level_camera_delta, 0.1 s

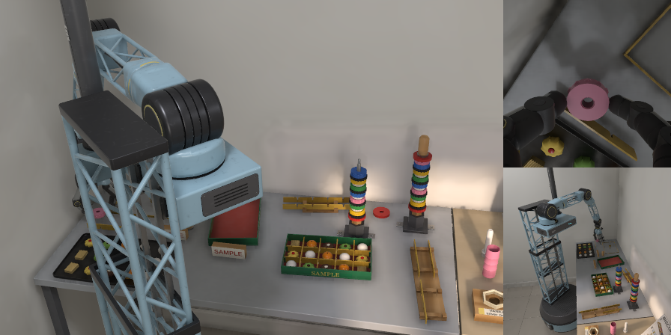R -609 1189 1746, -4 100 -2, 92 5 39, 44, tips 0 -34 175, 30 99 175, 0 33 178, -30 95 177. Base. Camera 2009, -3 51 86, 100 6 0

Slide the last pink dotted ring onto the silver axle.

R505496499500499500485t500507498i500500500m500488498r500499500 B500500500
